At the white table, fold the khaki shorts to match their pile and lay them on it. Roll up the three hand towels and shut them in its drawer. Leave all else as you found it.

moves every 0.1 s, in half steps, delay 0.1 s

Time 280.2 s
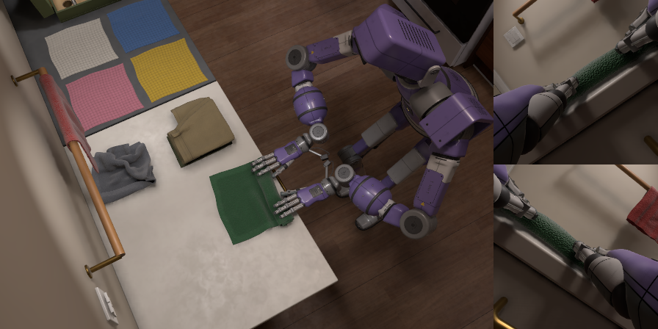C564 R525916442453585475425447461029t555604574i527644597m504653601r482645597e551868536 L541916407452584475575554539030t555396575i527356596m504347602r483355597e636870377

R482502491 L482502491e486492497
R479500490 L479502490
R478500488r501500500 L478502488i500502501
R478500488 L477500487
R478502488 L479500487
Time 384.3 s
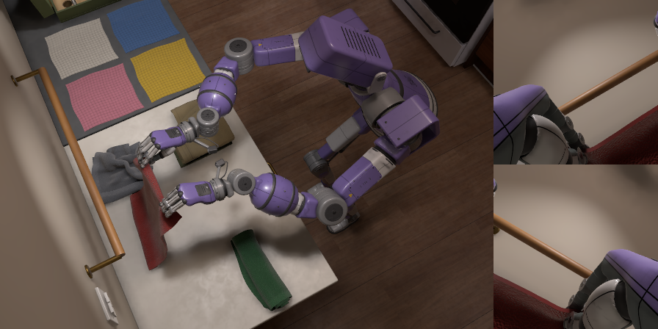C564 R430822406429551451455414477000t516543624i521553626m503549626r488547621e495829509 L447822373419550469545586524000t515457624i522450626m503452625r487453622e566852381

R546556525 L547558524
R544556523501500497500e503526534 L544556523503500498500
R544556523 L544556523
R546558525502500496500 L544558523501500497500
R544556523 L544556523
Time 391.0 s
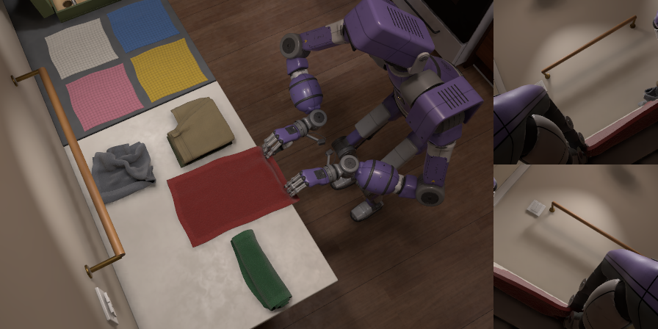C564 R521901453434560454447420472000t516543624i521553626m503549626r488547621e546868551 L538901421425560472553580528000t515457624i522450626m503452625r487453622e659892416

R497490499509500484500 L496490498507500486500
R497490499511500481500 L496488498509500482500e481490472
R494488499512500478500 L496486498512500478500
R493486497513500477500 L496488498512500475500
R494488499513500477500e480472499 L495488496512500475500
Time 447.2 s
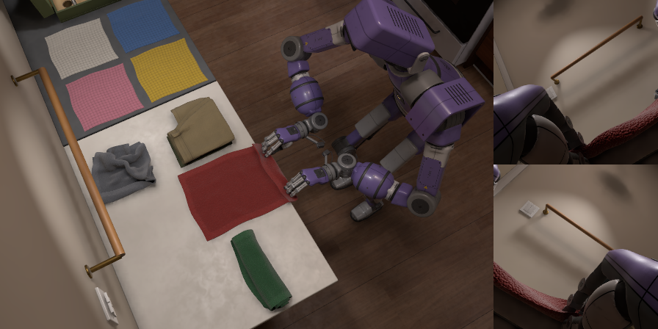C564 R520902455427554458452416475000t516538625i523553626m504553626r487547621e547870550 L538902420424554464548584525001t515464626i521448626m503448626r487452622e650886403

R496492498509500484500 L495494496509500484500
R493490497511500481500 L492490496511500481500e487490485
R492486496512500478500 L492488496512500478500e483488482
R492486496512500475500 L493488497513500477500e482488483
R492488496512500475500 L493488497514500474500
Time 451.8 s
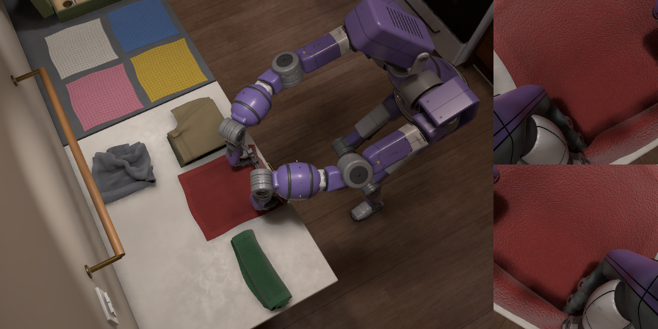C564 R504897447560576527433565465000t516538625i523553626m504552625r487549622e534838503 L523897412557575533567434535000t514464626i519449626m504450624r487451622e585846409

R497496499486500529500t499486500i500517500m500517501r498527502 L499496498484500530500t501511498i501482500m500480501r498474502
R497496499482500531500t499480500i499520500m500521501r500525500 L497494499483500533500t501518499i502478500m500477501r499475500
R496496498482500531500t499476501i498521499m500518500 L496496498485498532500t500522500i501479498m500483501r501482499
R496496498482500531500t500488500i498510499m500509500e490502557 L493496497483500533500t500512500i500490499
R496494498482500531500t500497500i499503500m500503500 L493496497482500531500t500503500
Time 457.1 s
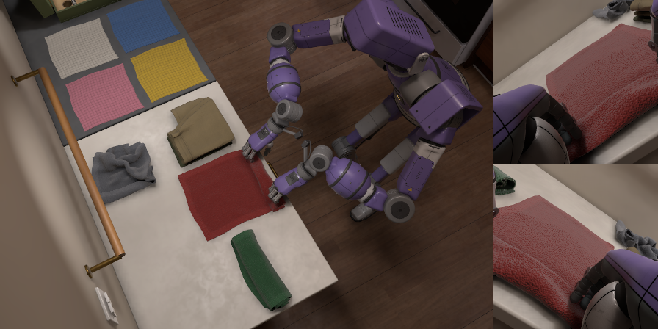C564 R512899451491599492412488454043t515518624i521576626m504576625r488576622e533850543 L531899417488599497588512546042t515482624i521424626m504424625r488424622e624871392

R519512511486500529500 L518512509483500533500i501500499e550520500
R518512509482500531500i500499500r499499499 L517514510482500534500
R517514508481500532500 L516514509482500534500
R517514508482500534500e521534517 L516514509483500533500i500501500
R517514508483500533500m500499500e521532513 L514514507483500533500
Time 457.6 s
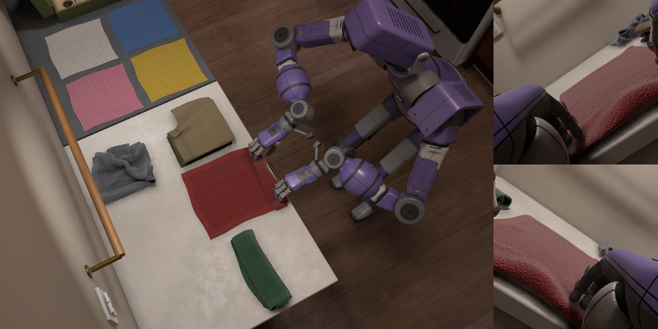C564 R516902453465591478419459458043t515518624i522576625m504576625r487576621e538858549 L535902418460590483580543542043t515482624i522424625m504424625r488424622e637877394

R517514508482500534500i499498500e524534510 L514514507482500534500
R514514507482500534500e524536508 L512514507482500534500
R514514507481500532500e524534503 L512514507482500534500
R513516506482500531500m500498501r500499501 L512514507482500534500i499501500
R512514507483500533500i500497501 L512512507483500533500m500502499
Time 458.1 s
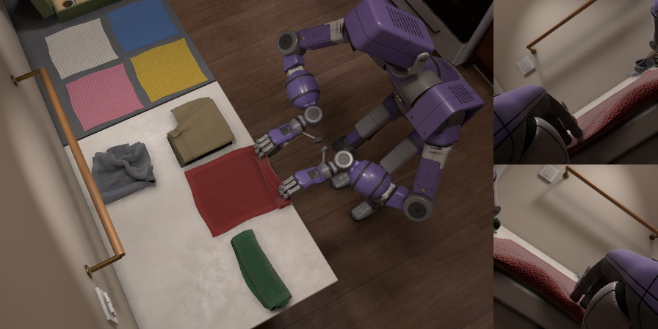C564 R519904455440571464437430467043t515518624i521576625m504576625r487576621e544867550 L537904419435570469562572532043t515482624i521424625m504424625r488424622e646883399

R512512507484500530500m500498500 L510512508487500528500
R513512506486500526500i500497500r501499500 L510510508488502522500i500502500
R507508503491500516500
R503506501m501498499 L501502502498500504500
hold
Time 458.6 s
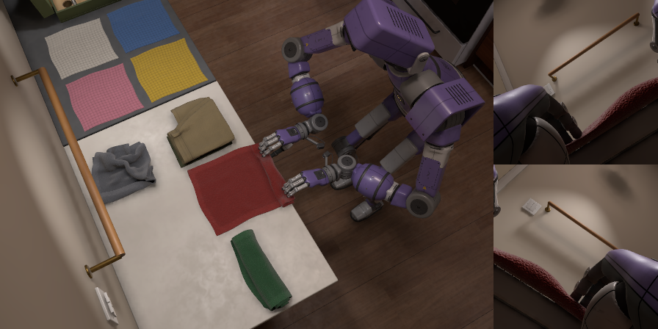C564 R520905456426553458453415476042t515518624i521575626m504576626r488576622e548872549 L539906421423553464547585524042t515482624i521425625m504425625r488424622e649886402

Lm500501500
Rt500503500i500495500m500496500r500496500 Lt500497500i500503500m500503500r500503500
R499500498498500504500t500505500i500493500m499495500r499494500 L499500498499500506500t500495500i500505500m500504500r500505500
R498500497496500508500t500505500m499495500 L496498498495500511500t500495500i500505500m500505500r500505500
R498500497495500511500t500505500i500493500m500494500r500494500 L496498498493500512500t500496500i500506500m500505500r500506500
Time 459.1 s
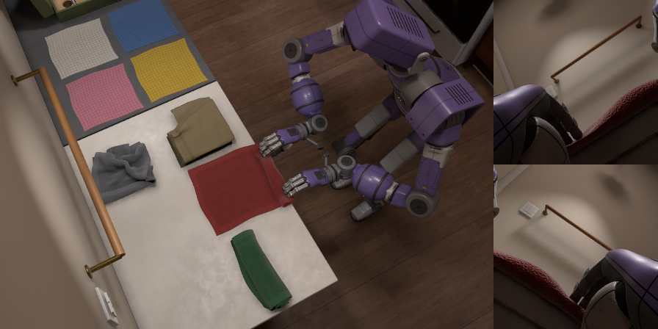C564 R520905455425550457456413477035t515522624i521571626m504572626r487572622e549872549 L538905420421550463544587523035t515478624i521428626m504428625r488427622e649886403

R496500498495500511500t500504500i500492500m500494500r500494500 L496498498494500509500t500496500i500506500m500505500r500506500
R496498498495500511500t500504500i500492500m500494500r500494500 L496498498495500511500t500496500i500506500m500505500r500506500
R496498498494500509500t500504500i500491499m500494499r500494499e498500489 L496496498495500511500t500496500i500506500m500505500r500506499
R497498499t500505500i500490499m500494499r500493499 L497496499t500496500i500507500m500505500r500507499
R497498499t500505500i500491499m500494500r500494499 L497496499t500496500i500507499m500505500r500506500
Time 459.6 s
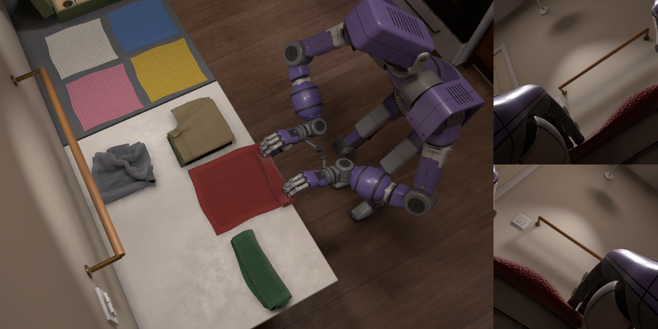C564 R519904455421541455463409481020t515528625i521563626m504564625r487564622e549873547 L537904420418541461536591519022t515472624i521436626m504435625r487436622e647886404

R500498500502500499500t500505500i500491499m500495500r500495500 L500496500501500497500t500495500i500507499m500505500r500505500
R500498500503500498500t500505500i500496499m500495500r500495500 L500496500t500496500i500507499m500505500r500506500
R500498500t499505500m500494500r500495500 L500496500501500497500t500495500i500506500m500505500r500506499
R500498500501500497500t499506500m500494500r500494500 L500496500502500499500t500495500i500506500m500505500r500506499
R500496500501500497500t500507499m500493499r500494500 L500496500503500498500t500495500i500507500m500506500r500506499e497496492
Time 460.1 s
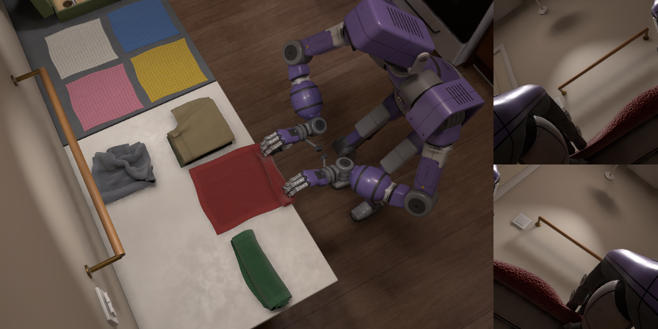C564 R519903455421542455462409480011t515533625i521560626m504559627r487557622e548872547 L537902420418542461538591520010t515467625i521442626m504441626r487443622e648886403

R499496498502500496500t500508499m500492498r501494500 L500496500502500496500t500494500i500508499m500506500r500506500
R497496499504500492500t500503499m500491498r501493499 L500496500503500493500t500493499i500510497m500507499r500506500
R500496500505500489500t500510497i499493498m501495497r500496499 L502496499505500489500t500496499i500506498m500508499r501506500
R501496502507500488500t502521493i499486496m501492496r500497499 L503498501507500488500m500508498r501506499
R500496500507500488500t503531487i499481493m501490494 L501498502507500488500t500493498m500504498
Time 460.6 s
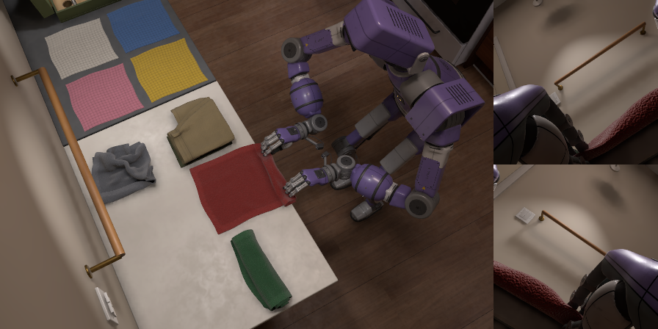C564 R520902455425550457456413477007t515535625i521558626m504556627r487551622e547871549 L538901420421550463544587523007t515468626i522446626m503447627r487449623e648885401

R500498500t504533486i499481492m501488494 L501500502504500492500t501481495i499510497m501505497
R500500500501500497500 L500500500t502471490i498515494m501508495
Rr500498499 Lt503465485i497520491m501510494
Lt503466485m501511494
hold
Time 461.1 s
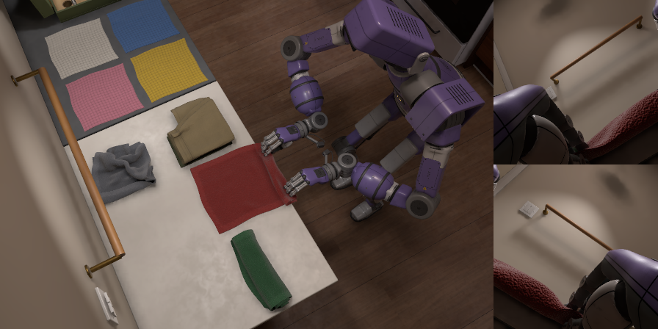C564 R520901455426553458453415475005t515536625i521556626m504556627r487551622e547870550 L538901420423553464547585524003t516465625i524447626m504447626r487450622e648885401

hold
R499498498502500496500 L499500498502500496500
R497496499505500489500 L498498497505500489500
R496494498509500484500r501498500 L496494498509500484500
R493492497511500481500 L493492497511500481500
R492490496512500478500e482476502 L492492496512500478500
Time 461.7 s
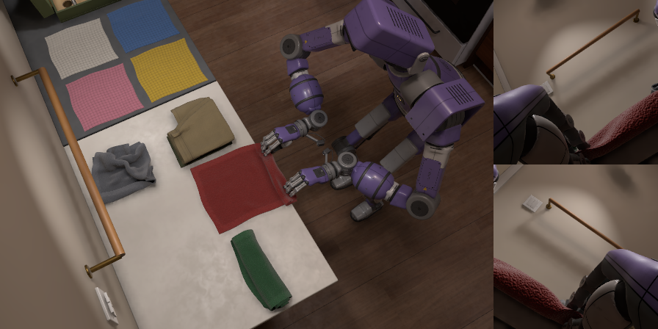C564 R519901455431561461446421472005t515536625i521556626m504556626r487550622e546868551 L538900420428561466554579528003t516465625i524447626m504447626r487451622e648884400

R492488496512500475500 L492490496512500475500
R492488496512500475500 L492490496512500475500
R493490497512500475500 L492490496513500477500
R492490496512500475500 L493490497515500476500e472484483
R492492496513500477500 L492490496514500474500e467482483
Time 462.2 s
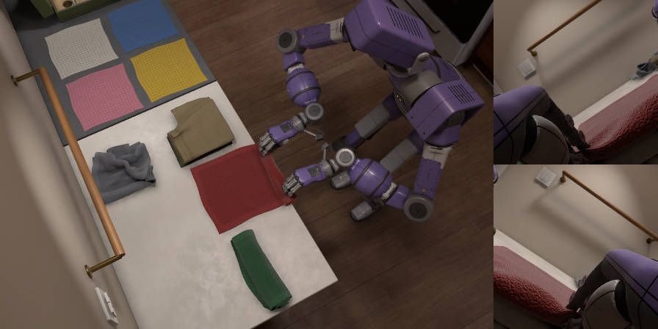C564 R518898455447579468430438464005t515535625i521555625m504555626r488549622e541862551 L536899419444579475570562536002t516465626i524448626m504447626r488451622e642880396

R492494496515500476500 L492492496512500475500e468482488
R492494496514500474500 L491494497513500477500t503466485e467484491
R492494496512500475500 L492494496513500477500e467484491
R492494496512500475500 L492494496512500475500
R492494496512500475500 L492496496512500475500
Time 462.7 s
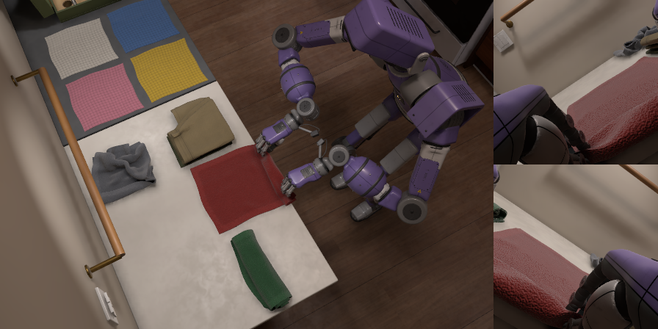C564 R517897454467592479418461458005t515535625i521555625m504555626r488549622e537855549 L535897419463592485581540543002t516466626i524448626m504448626r488451622e633876393

R492496496513500477500e484472487 L492496496512500475500
R492496496515500476500 L492496496514500474500
R491496497514500474500 L491496494514500474500
R491496497514500474500 L489496495514500474500
R489496495512500475500 L491496497513500477500
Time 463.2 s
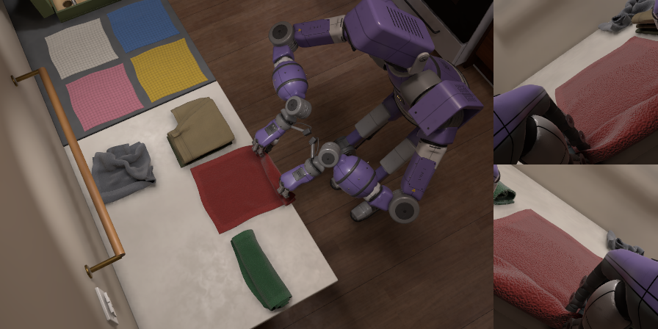C564 R515896453489599490412486454004t515535625i521555625m504555626r488549622e533849544 L534896418486599496588514546002t516466626i524449626m504448626r488451622e624872393

R491498494512500475500 L491498494513500477500
R491498494512500475500 L491498494512500475500
R491500497513500477500 L489498495512500475500
R491500497513500477500 L489500495513500477500
R489500495514500474500 L489500495514500474500
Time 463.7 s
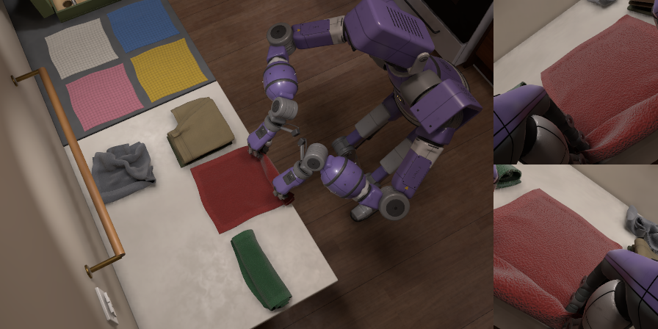C564 R514896452511599502412511454004t515535625i521554625m504554625r488548622e531846538 L532896417509599508588488546002t516466626i524449626m504448625r488452622e615868394

R490500492514500474500e492482467 L491502494514500474500
R488502493515500473500 L488502493514500474500
R489502495515500473500 L488502493514500474500
R489502495514500471500 L489502495514500471500
R487502494514500471500 L489502495514500471500
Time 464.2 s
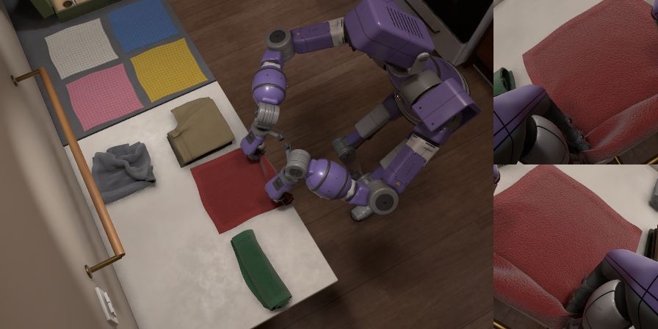C564 R512896451536592515418539457003t515535625i521554625m504554625r488548622e530842528 L530896416533592521582461542002t516466626i524449626m504449625r488452622e603862398

R487502494514500474500 L488502493512500475500
R488502493513500477500 L488502493512500478500
R488502493511500481500 L488502493510500479500
R486504493510500483500 L486504493509500482500e461458514
R483504492509500484500 L483504492509500484500e462454516
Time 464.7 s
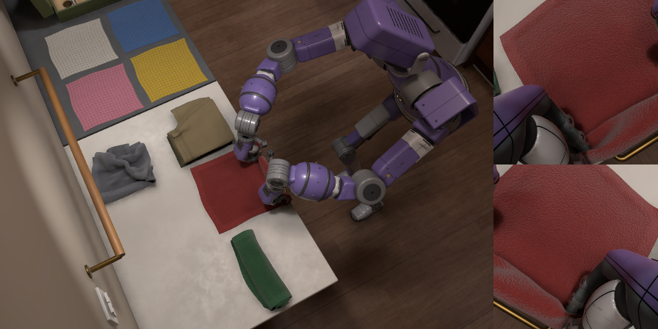C564 R509896450556579525430561463003t515535625i521553625m504554625r488548622e531841514 L528896415553579531570439536002t516466626i524449626m504449625r488452622e593853404

R483504490507500488500 L481502489507500488500e464460522
R481504489504500492500 L481504489503500491500e467464527
R482502491504500495500 L483504490503500493500
R486500493502502496500 L487502492
R492502496 L492502496
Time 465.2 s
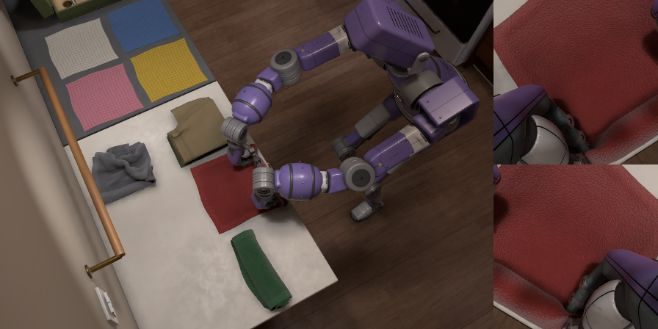C564 R505897448563572529436569466003t515535625i521553625m504553625r488548622e535838501 L523897413560572535564431533002t516466626i524449626m504449625r488452622e584844410

R496502498
L497500499500500500500
L499500498
hold
hold
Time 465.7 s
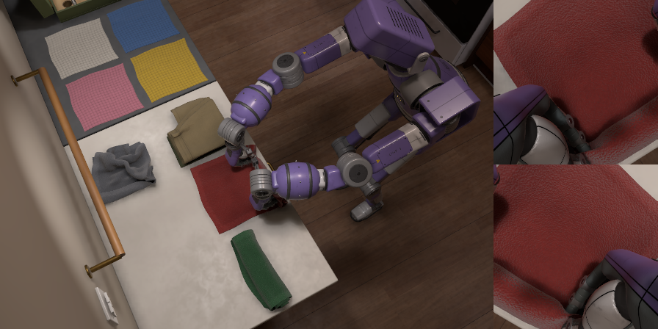C564 R504897447563572529436569467003t515535625i521553625m504553625r488548622e535837500 L522897412560572535564431533002t516466626i524449626m504449625r488452622e584843411

R498498501494500513500t503529487i499488495m500493497r499502500 L500498500492500513500t503468486i496514493m500507496r500499500
R501494502486500526500t501513494i500500499m500504500r499511501 L500494500486500526500t501485493i497501498m500496499r499491501
R501492502482500531500t500492499i500515501m500514501r499524502 L502494499482498531500t500506498i499484500m500484500r499481501
R497494499484500530500t500483499i500520500m500519500r500524500 L499494498484498530500t500516499i499480500m500480500r500479500
R495496496484500530500t500480500i499519500m500518500r501516499e489502555 L496498498485500532500t500519500i499478499m500482500
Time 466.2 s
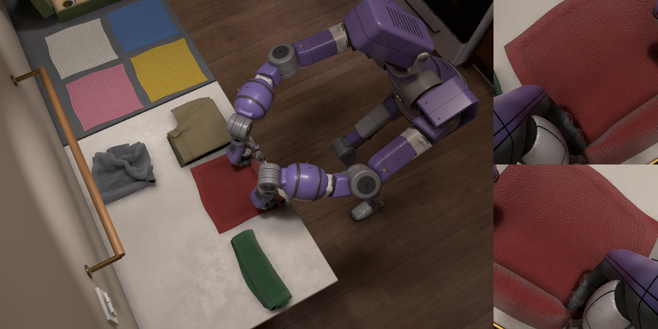C564 R503896447546587520423550460022t515529624i521566625m504566625r487569623e531840516 L522896412543587526576450541020t515470624i522436626m504435625r487435623e594852401

R495496496482500531500t500487500i500511500m500510500r501507498 L493496497483500533500t500513500i499487499m500489500r501490499
R496494498482500531500t500496500i500503500 L496494498482500531500t500504500i499495500m500496500r500493499
R496496498484500530500 L496494498484500530500
R492496496485500527500t500501500m500499500 L492498496487500528500r500498500
R491500494487500523500i500499500 L489500495490500524500
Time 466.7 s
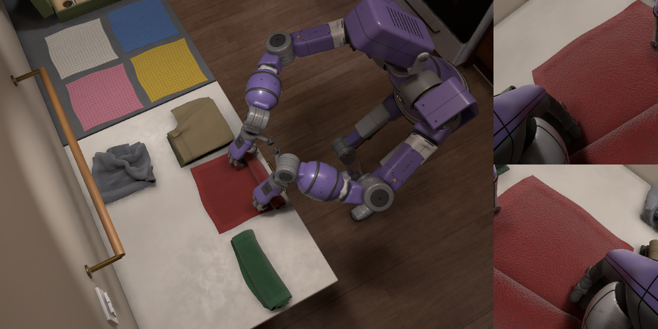C564 R501895446522597507414523455043t515517624i521576625m504576625r488576621e530842528 L519895410518597513586478545043t515482624i521424625m504425625r487424621e604858395

R489500495488500522500 L489500495488500522500
R489500495490500521500 L489498495487500521500
R489500495489500519500 L489500495489500519500
R489500495487500521500 L488500493490500521500
R489498495488500522500e503506515 L491500494488500522500
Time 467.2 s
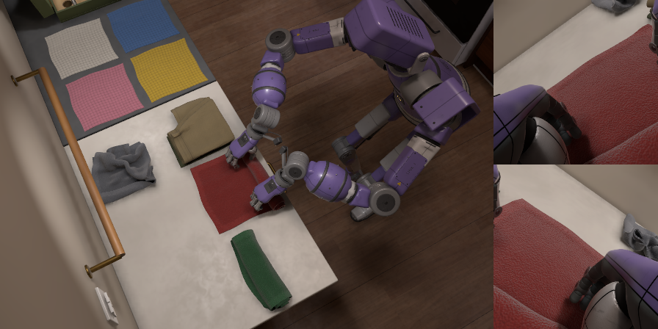C564 R497895443499600495411497454042t515518624i521575625m504575625r488576621e531845533 L515895408496600502588503547043t515482624i521424625m504425625r488424622e609862394

R491500494490500521500e502504511 L492498496489500519500
R495500496493500512500e502504506 L493498497494500513500
hold
Rt499501500
hold
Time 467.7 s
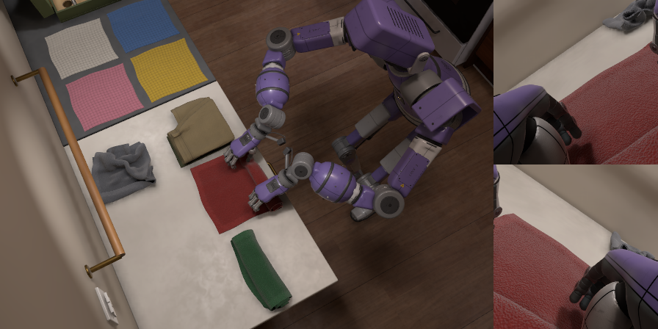C564 R495895442490599490412486454042t515518624i521575625m504575625r488576621e531845534 L514895408486599497588514546043t515482624i521424625m504425625r488424622e612864393

R498498501
R500494500499500503500t500501500 L503494501498500501500
R501490502 L503488501
R504488502499500503500 L503488501498500501500
R504486502 L502486503499500503500
R503486501498500504500 L504486502498500504500
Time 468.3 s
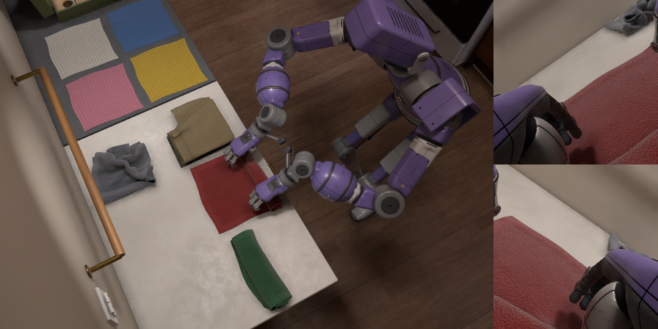C564 R496892443488599490412484454042t515518624i521575625m504575625r488576621e531845535 L514892408484599496587516546043t515482624i521424625m504425625r488424622e612864393

R501486502 L503488501
R503492501 L501492502
hold
hold
hold
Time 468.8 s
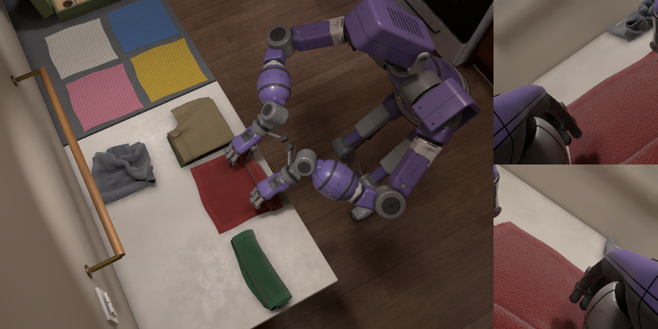C564 R496890443486598489413483454042t515519624i521575625m504575625r488576621e531844536 L514890408483598495587517546043t515482624i521424625m504425625r488424622e612863392

R505500504501500497500 L507500503502500499500
R512500507502500496500 L513500506502500496500e504494492
R518500509504500495500 L520500508503500493500
R522500512503500493500 L522500512503500493500
R523500513503500493500 L526502514504500495500
R524500515 L527502515502500496500
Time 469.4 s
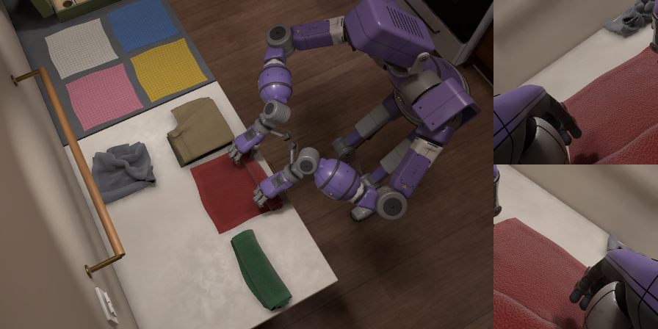C564 R501890445491599491412488454041t515519624i521575625m504575625r488576621e531844538 L519891410487599497588512546043t515482624i521424625m504425625r488424622e614863391

R526500514 L526500514
R525502512502500499500 L525502512
R523508513500500500500 L525508512498500501500
R522516512498500504500 L522516512498500504500
R516524509498500504500e504510509 L514524510498500504500
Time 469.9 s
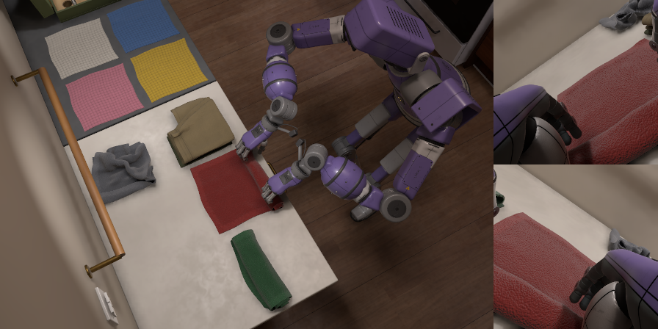C564 R507892449491599491412488454041t515519624i521575625m504575625r488576621e532846541 L526892414488599497588512546043t515482624i521424625m504425625r488424622e619866390

R507526503498500504500e503508505 L508528504499500503500
R503526501 L503526501
R500524500 L500522500
R500520500 L500518500
R500512500 L500512500
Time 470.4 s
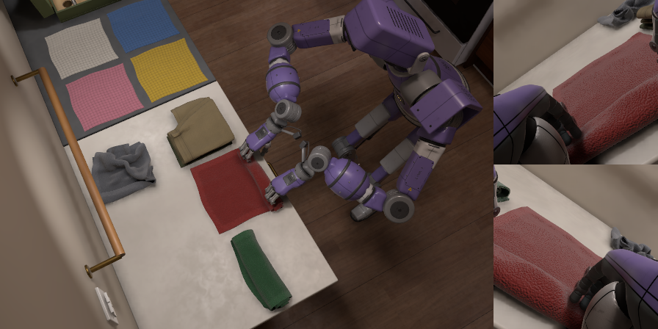C564 R509898450489599490412485454041t515519624i521575625m504575625r488576621e533849542 L527898415486599496588514546043t515482624i521424625m504425625r488424622e621868391

Rm500501500 L500508500
R500506500 L500504500i501501500
hold
hold
R507504503 L505502504
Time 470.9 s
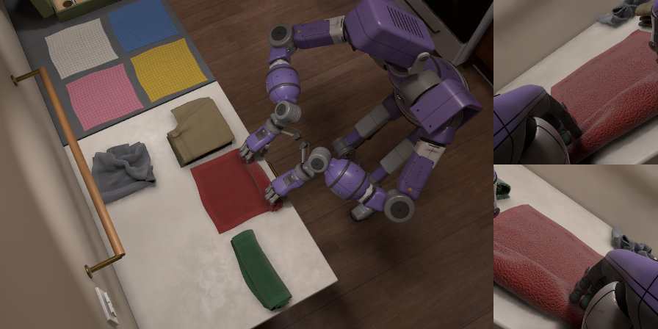C564 R509899450488599490412485454041t515519624i521575625m504575625r488576621e533849542 L528899415486599496588515546042t515482624i521424626m504425625r488424622e622869391

R513504508 L512502507
R517504510 L514502507
R518504509500500500500 L517504508498500501500
R518506509497500507500r500499500 L518508509492500513500e526508495
R519510511494500513500m500499501 L519512511486500526500m500500501
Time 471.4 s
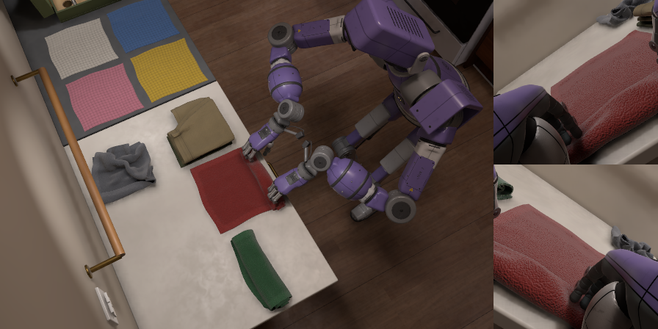C564 R512899451487599489413484454042t515519624i521576625m504576625r488577621e534850544 L531899416484599495587517546043t515482624i521424626m504424625r488424622e625870391

R521512513488500522500 L521512510485500532500i500501500
R521514513485500527500i500498500e516528520 L521514510483500533500r500501500
R519516511482500531500e519530518 L519514511483500533500
R519516511483500533500r500498501 L518516512483500533500
R519516511483500533500m500498499 L517514510482500534500i499502499
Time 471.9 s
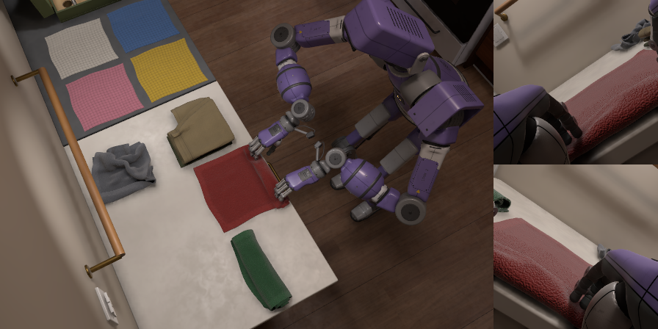C564 R516901454464590477420457458043t515519624i521576625m504577626r488576622e538858549 L535901418456588481578548541043t515482624i521424626m504424626r488424622e638877393

R518516509482500531500i500498500m500497499 L517514508482500534500m500502499
R518516509482500534500 L517516508482500534500e534520518
R517516508483500533500i500497500r499499499 L514516507482500531500
R517516508482500531500e521530498 L513514508483500533500i500501500
R514514507482500531500r500500499e519528492 L513514508485500532500
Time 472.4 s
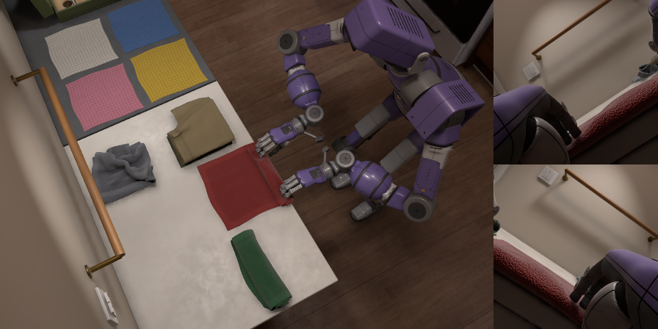C564 R519903455439571465437429467042t515519624i521576626m504576626r487575622e545867551 L538904420432566468559575531042t515482624i520425625m504424625r488424622e646882398

R508514504484500530500m500497499 L509510506488500522500
R503512501488500525500 L502506503492500513500
R500508500492500513500 L500504500i501501501
Lm501502500
R500502500500500500500
